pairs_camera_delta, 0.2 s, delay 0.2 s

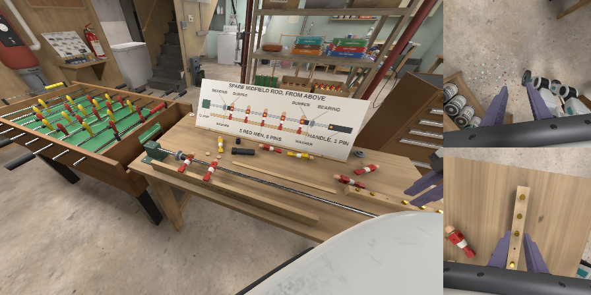R 628 163 482, 0 74 67, -38 62 -69, 30. L -450 360 180, 10 80 60, 61 -53 60, 42. Base. Head -25 42. Camera 1353, 0 -74 -67

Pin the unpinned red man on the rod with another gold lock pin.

R: position x=-1 y=+10 z=+10 rotation rx=+0.0 ry=+0.0 rz=-0.1 | L: position x=+0 y=+0 z=+0 | base forward=+0 left=+0 turn_left=+0.0
